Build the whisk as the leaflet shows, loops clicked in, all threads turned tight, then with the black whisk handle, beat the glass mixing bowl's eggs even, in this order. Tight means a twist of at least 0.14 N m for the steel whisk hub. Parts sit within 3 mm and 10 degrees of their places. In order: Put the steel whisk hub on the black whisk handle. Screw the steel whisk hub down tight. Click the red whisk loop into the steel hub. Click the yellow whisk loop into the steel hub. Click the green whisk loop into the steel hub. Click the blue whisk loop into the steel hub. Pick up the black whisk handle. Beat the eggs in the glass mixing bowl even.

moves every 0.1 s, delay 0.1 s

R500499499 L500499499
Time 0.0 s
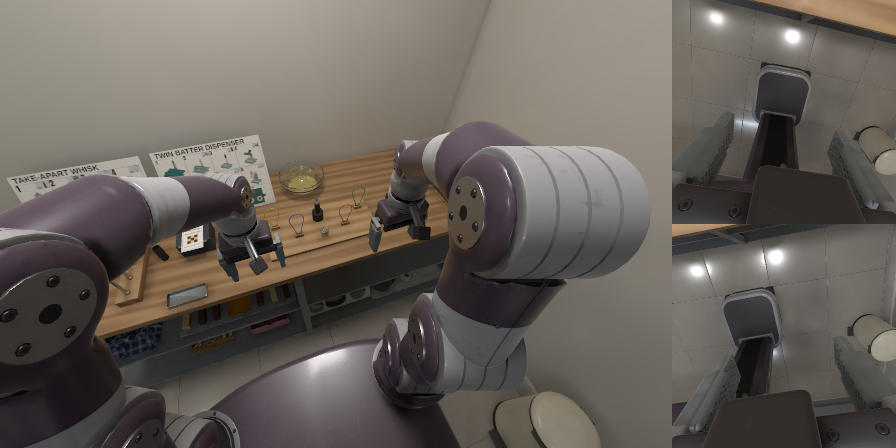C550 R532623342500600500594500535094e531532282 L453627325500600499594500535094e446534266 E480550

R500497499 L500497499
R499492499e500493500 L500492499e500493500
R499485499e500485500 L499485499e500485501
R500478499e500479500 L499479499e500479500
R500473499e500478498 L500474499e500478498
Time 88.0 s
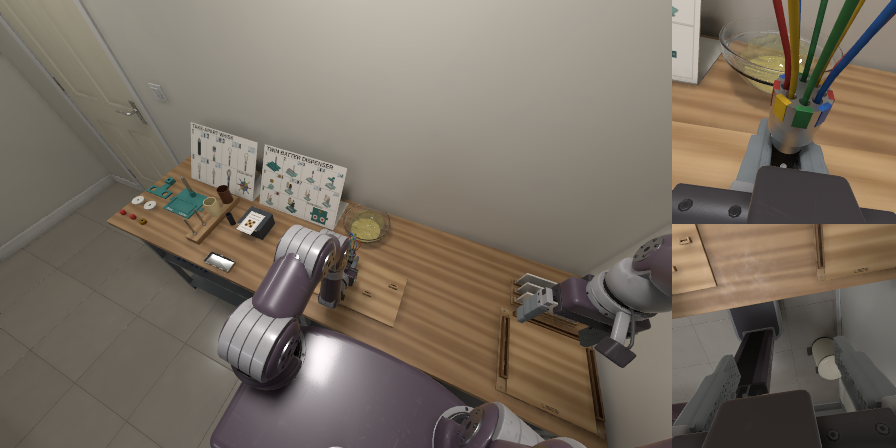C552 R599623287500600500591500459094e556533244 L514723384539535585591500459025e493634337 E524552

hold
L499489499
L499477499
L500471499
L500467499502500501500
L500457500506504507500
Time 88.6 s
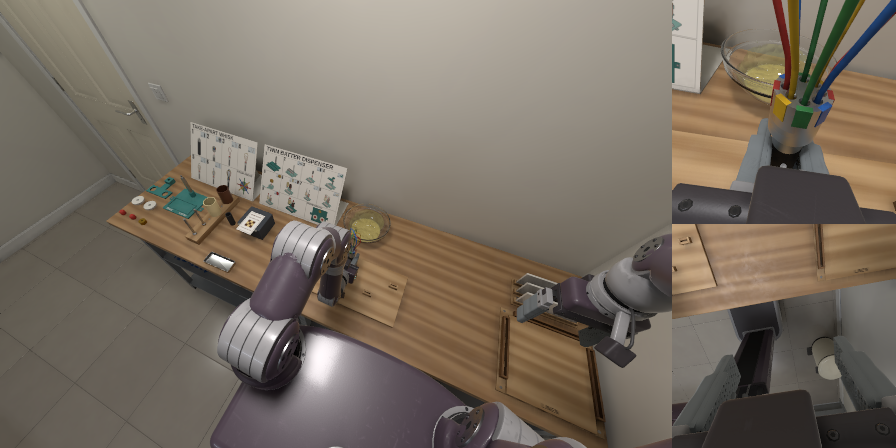C552 R599623287500600500591500459094e555533244 L514716384539535585591500459025e494627338 E524552

L501446501511508515500
L501438502517512523500
L502432502522515529500
Re500501500 L503431503525516532500e490446499
L504431505527517534500
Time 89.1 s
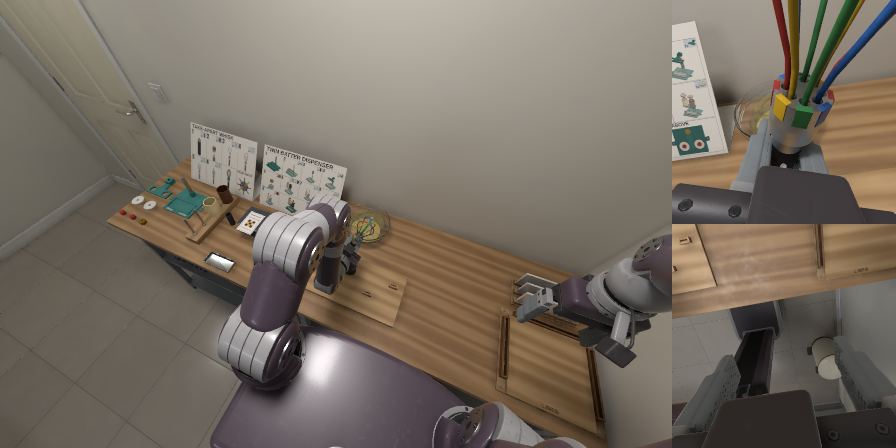C552 R599623287500600500591500459094e555533244 L514688385543529586577538449025e492602339 E524552

L505431507529517536500
L506434507530516536500
L507436508531515537500
L508440510532514537500
L509445511533513536500
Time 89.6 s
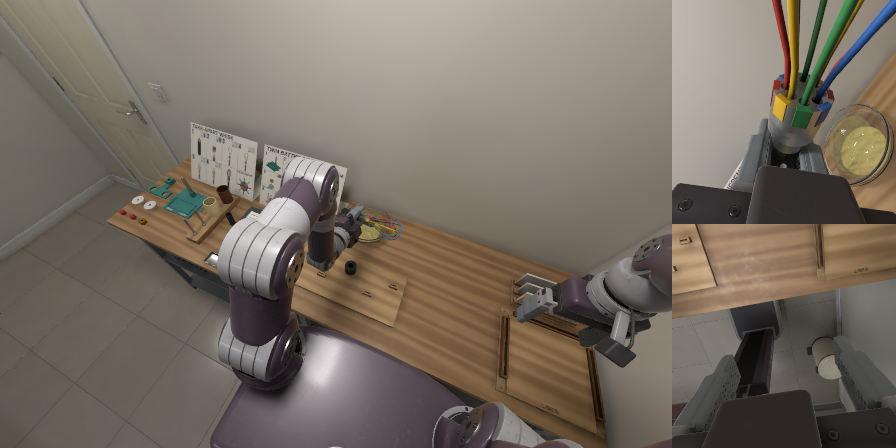C552 R599623287500600500591500459094e556533244 L517653388553518583517594469025e485575333 E524552

L510450513534511535500
L511456514535510535500
L512460515535509535500
L513463518537508535500
L514467520537507534500
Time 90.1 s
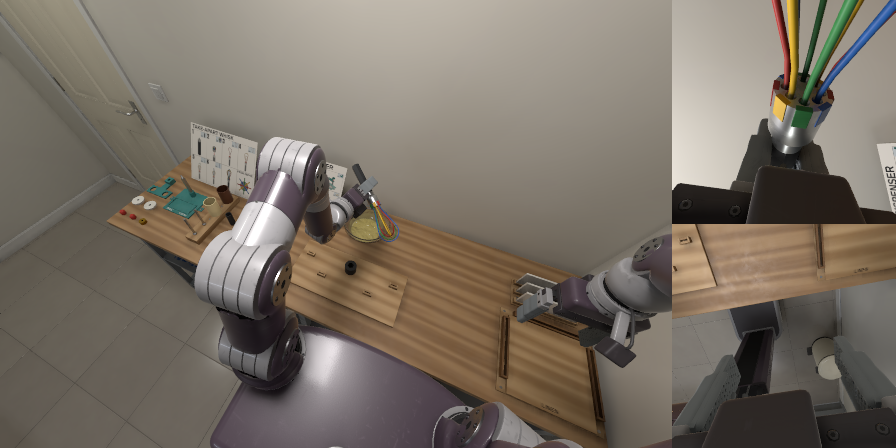C552 R599623287500600500591500459094e555533244 L524627397562505578448577536025e480561326 E524552

L514474520538506533500
L513479518537504531500
L510485514530503524500
L507490510521502517500
L503495504510501509500
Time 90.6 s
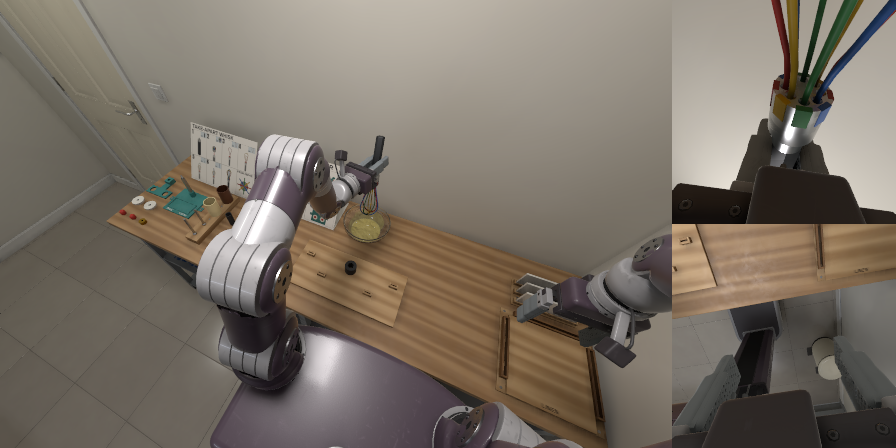C552 R599623287500600500591500459094e555533244 L530616406569495572429512569025e480562327 E524552

hold
hold
hold
hold
hold
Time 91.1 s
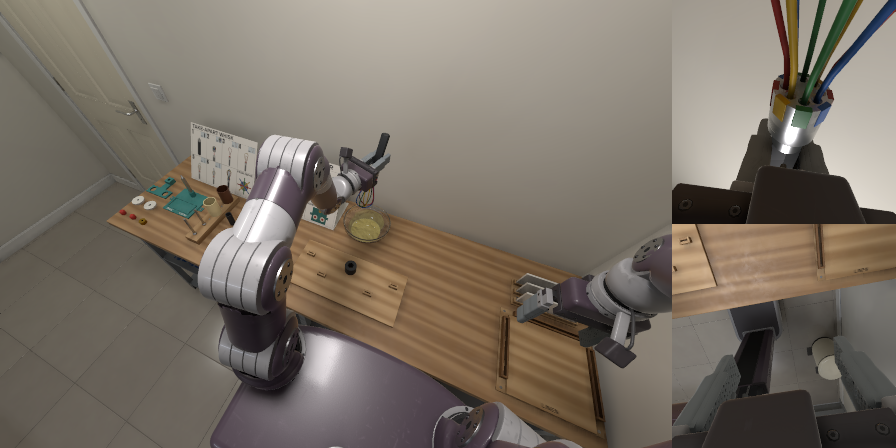C552 R599623287500600500591500459094e555533244 L531615408570494571429501570025e480562328 E524552

R499501499 L500501499
R499505499e501503501 L500504499e500506501
R499510498e501508501 L499510498501500500500e500512501
R499516498e501512501 L499516498e500516502
R500518499e502514502 L499517499e501517503
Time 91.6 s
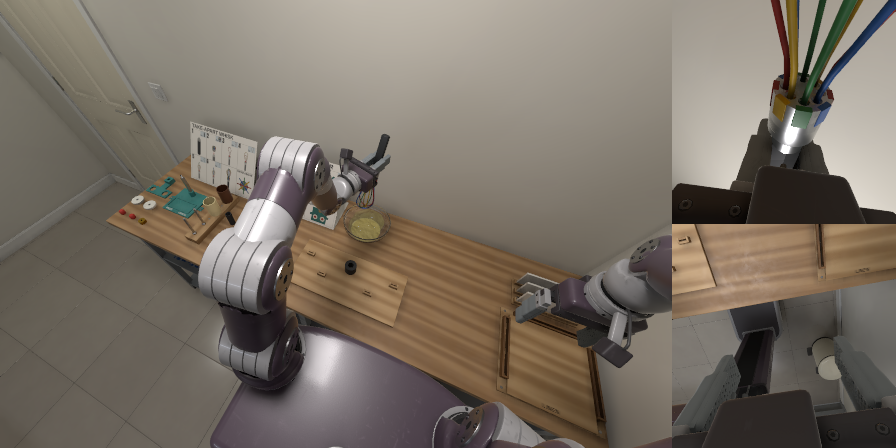C552 R599624287500600500591500459094e556534245 L531617407570494571429500570025e480565329 E524552

R500516499e501514501 L500515499e501515502
R499512499e499513499 L500512499e500513500
R499511498e499513499 L499511498e500513499
R499512498e499513499 L499511498e499513499
R499514498e501514501 L499513498e500514501
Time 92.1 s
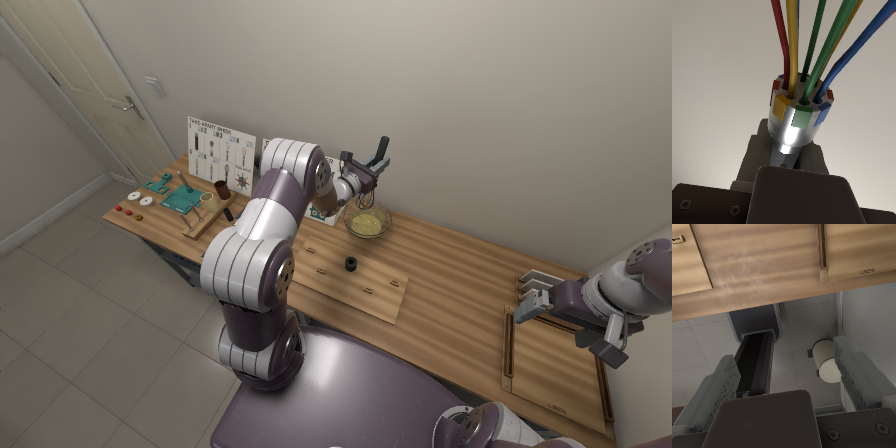C552 R599625287500600500591500459094e556533245 L531618407570494571429500570025e481564329 E524552

R499513499e500513500 L500512499e500513500
R500512499e500513500 L500512499e500513500
R500512499e500513500 L499512499e500513500
R499512499e500513500 L499512498e500513500
R499513498e500513500 L499512499e500513500
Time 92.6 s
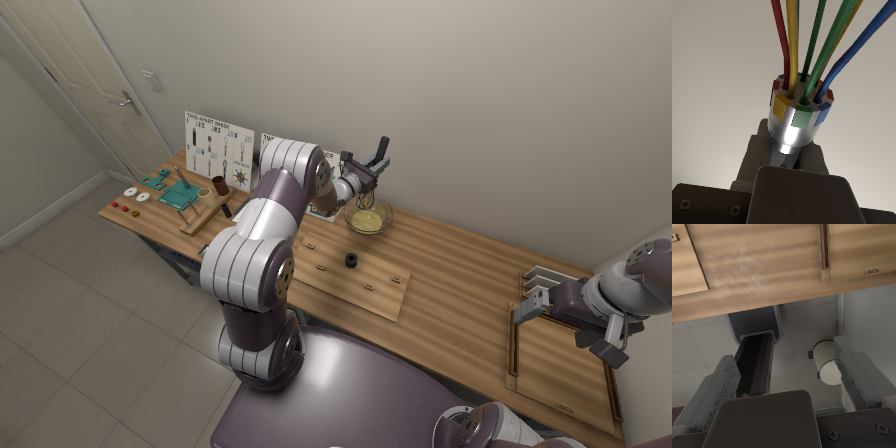C552 R599625287500600500591500459094e556533245 L531618407570494571429500570025e481564329 E524552

R499512498e500513500 L499511499e500512500
R500512499e500513500 L499512499e500513500
R500511499e500513500 L500511499e500513499
R500513499e500513500 L500512499e500513500
R499512499e500513500 L500511498e500512500
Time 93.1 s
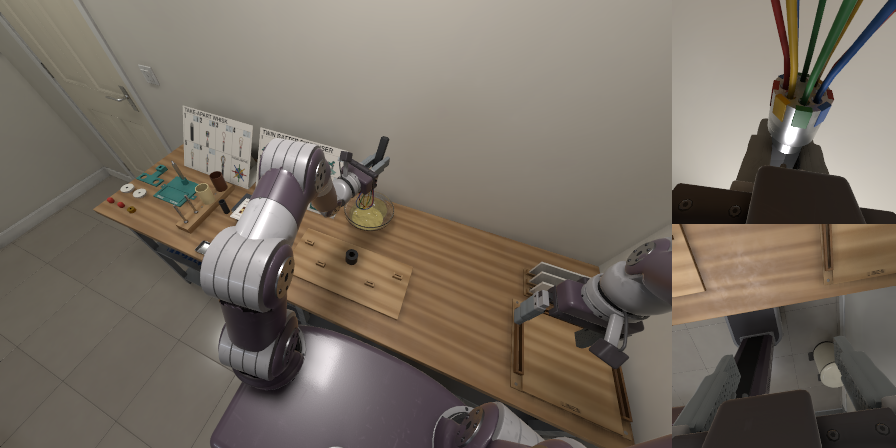C552 R599625287500600500591500459094e556533245 L531618408570494571429500570025e481564329 E524552

R499512499e500513500 L499512498e500513500
R499512499e500513500 L499511499e500513500
R499512498e500513500 L499510499e500512500
R500512499e500513500 L500511499e500512500
R500512499e500513500 L500511499e500513500
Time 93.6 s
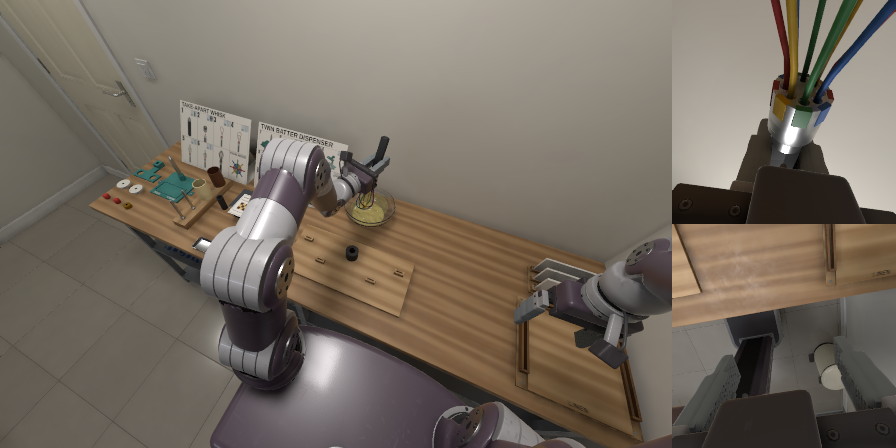C552 R599625287500600500591500459094e556534245 L531618408570494571429500570025e481565329 E524552

R500513499e500513500 L500513499e500514500
R499512499e499513499 L499512498e500513499
R499513498e500513500 L499512498e500514500
R499512498e500513500 L499512499e500513500
R499512499e500513500 L499512499e500513500
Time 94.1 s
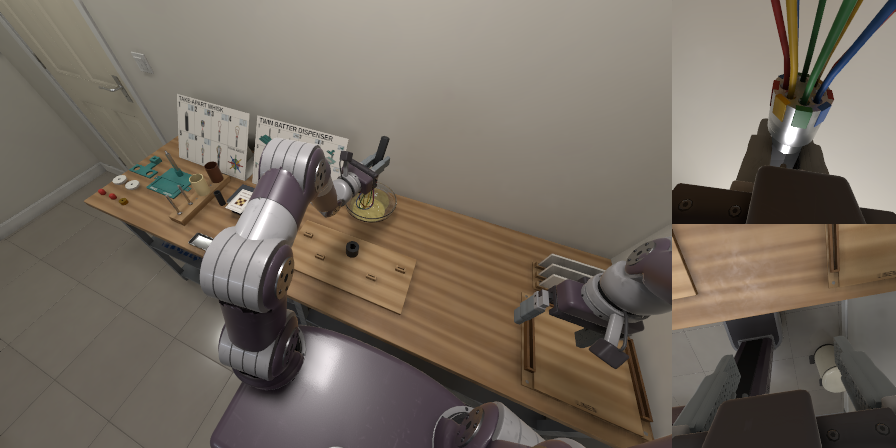C552 R599625287500600500591500459094e556534245 L531618407570494571429500570025e481565329 E524552

R500512499e500513500 L499512499e500513500
R500512499e500513500 L500511499e500512500
R500508499e499512499 L500507499e500510498
R499503499e498509498 Le499506497
L499499498
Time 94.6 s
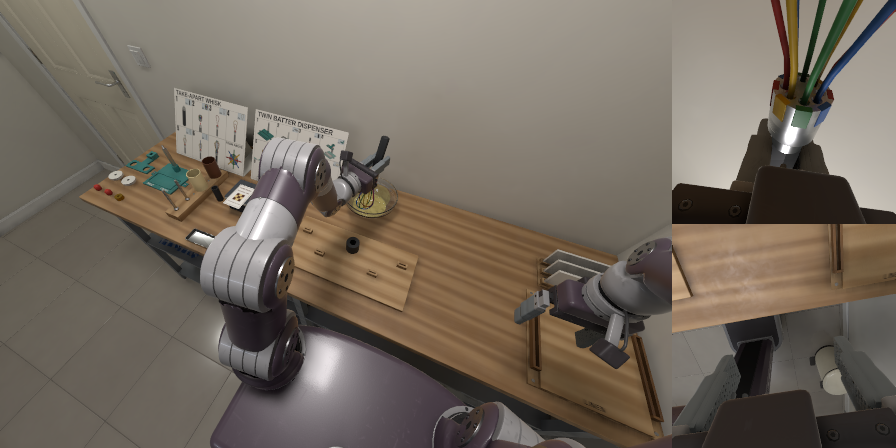C552 R599625287500600500591500459094e556533245 L531617408570494571429500570025e481564329 E524552

hold
Re500500500 Le500500501
hold
L501500502
L504502512
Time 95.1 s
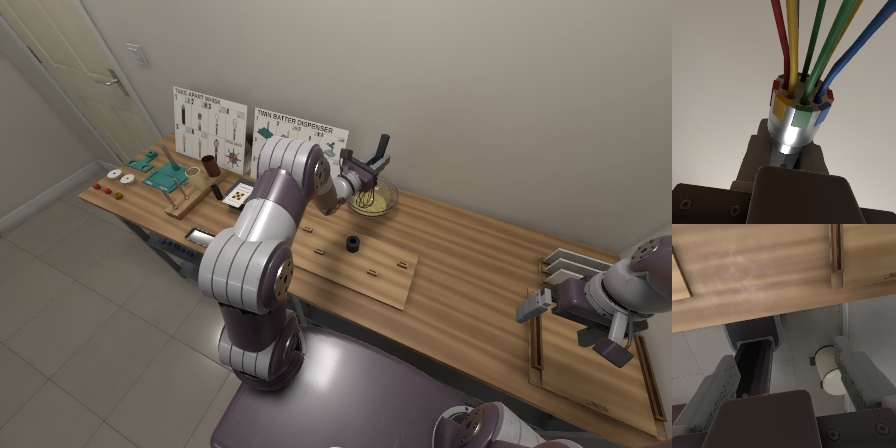C552 R599623287500600500591500459094e556533244 L531616408570494571429500570025e480563329 E524552

L507504523
L511506536
L513509543500499500500
L514514545
L513520542
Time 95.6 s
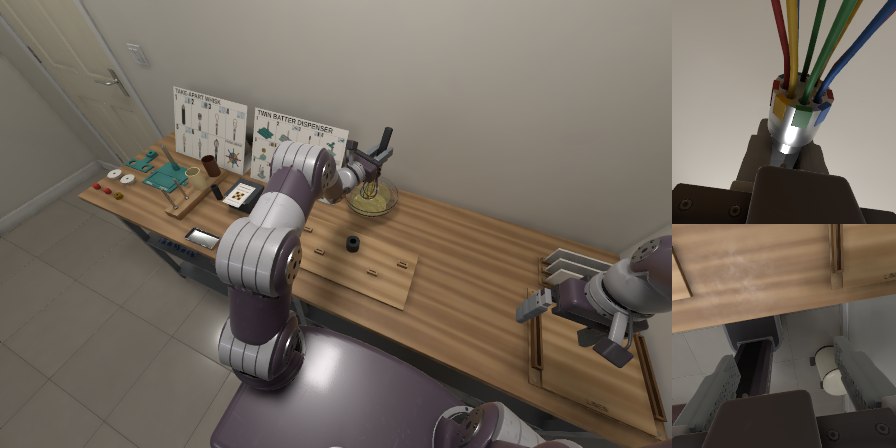C552 R599623287500600500591500459094e556533244 L537620425570493571429500570025e484575340 E524552

L510529534
L507538524
L503544513
L500545504
L498536499
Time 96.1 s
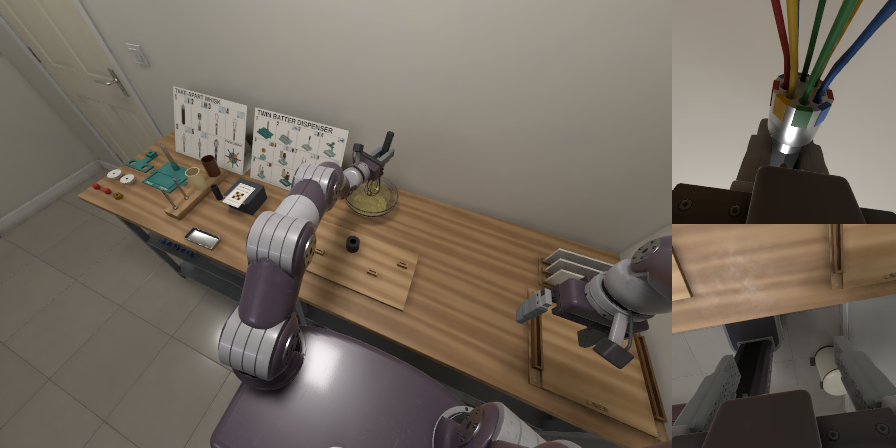C552 R598623287500600500591500459094e555533244 L541636439570493571429500570025e487593348 E524552

L499526498
L499518498
L499515498
L499513499
L499511499
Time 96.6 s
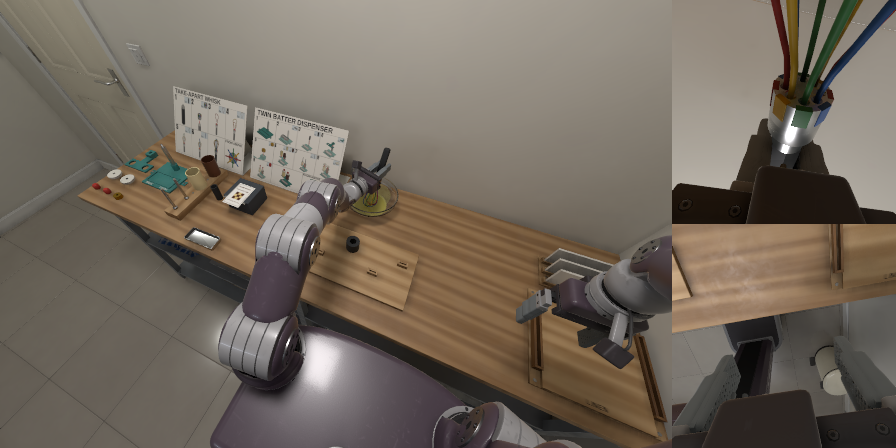C552 R598623287500600500591500459094e555533244 L541650439570493571428500570025e487605350 E524552

L499506499
hold
hold
hold
hold
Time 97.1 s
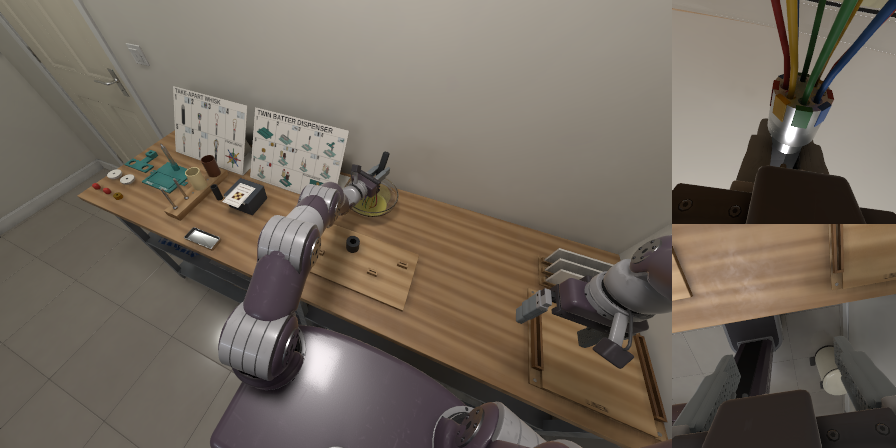C552 R598623287500600500591500459094e555533244 L541653439570493571428500570025e487608350 E524552

L500499506
L503499511
L514499505
L522499492
L512498474
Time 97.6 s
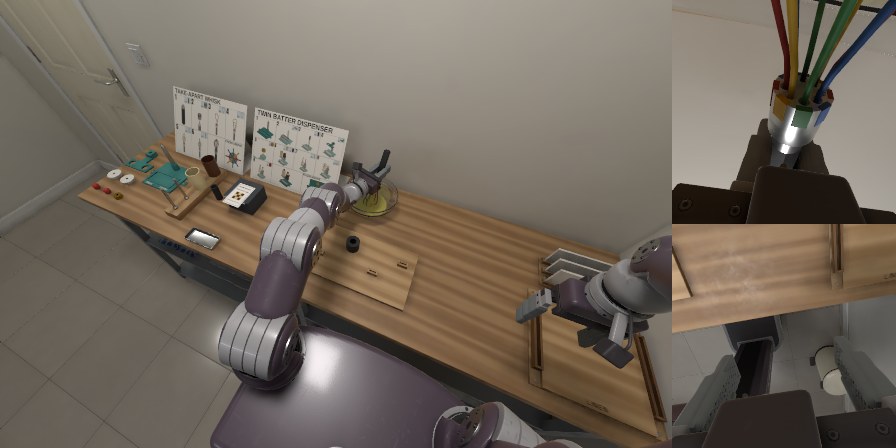C552 R599623287500600500591500459094e556533244 L545653441570493571428500570025e490611350 E524552

L494498464
L472498477
L460498500
L468500526
L487500541
